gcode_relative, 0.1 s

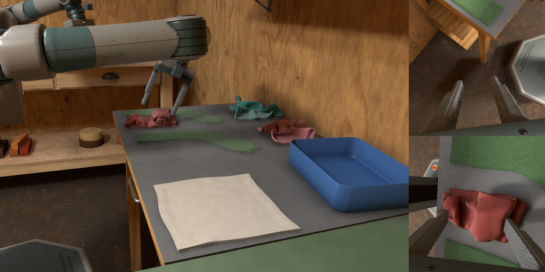R 548 -43 862, -40 9 -91, 89 -21 -41, 100. L 422 335 970, 19 -29 -94, -82 -57 0, 48. Base. Camera 76 -1135 1203, 48 80 -35, 86 -51 3

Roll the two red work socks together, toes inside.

T1 G91 G1 X-4.3 Y1.0 Z0.8
